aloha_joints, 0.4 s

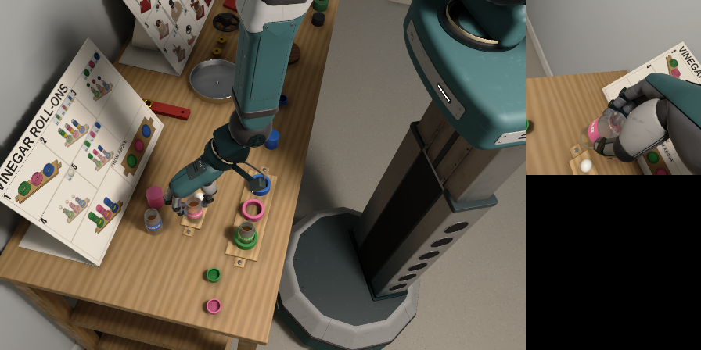R joints -5 67 110 -34 0, 555 59 170, 1 0 -100, 100 9 1, 29, tips 15 23 124, 24 67 126, 6 67 125. Torso joints 971. Base. Camera 577 514 987, -18 -52 -84, -97 22 8
[-0.089, 1.176, 1.914, -0.600, -0.001, 0.30, 0.015, 0.023, 0.124, 0.024, 0.067, 0.126, 0.006, 0.067, 0.125, 0.971, 0.000, 0.000, 0.000]

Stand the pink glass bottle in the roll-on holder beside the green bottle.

[-0.021, 1.235, 2.131, -0.875, -0.005, 0.15, 0.017, 0.043, 0.119, 0.022, 0.056, 0.123, 0.006, 0.059, 0.122, 0.971, 0.000, 0.000, 0.000]
